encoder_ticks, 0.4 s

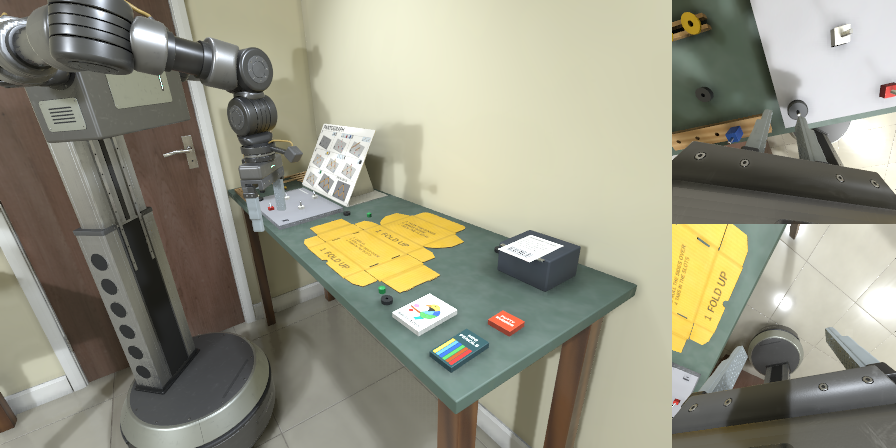R joints 90 26 -107 89 -73 0 153, 552 -211 1000, 0 0 -100, 0 -100 0, 110. L joints 43 83 -101 131 -43 -39 -41, 186 437 878, 0 0 -100, 29 -96 0, 34. Torso joints 875. Base. Camera 890 -866 1261, -26 89 -38, 97 24 -10
3073,2339,834,3060,1213,2053,3794,110,2538,2987,902,3541,1555,1610,1578,34,875,0,0,2048

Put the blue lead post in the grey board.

3073,2338,834,3059,1213,2053,3793,110,2399,3098,819,3515,1867,1641,1556,34,875,0,0,2048
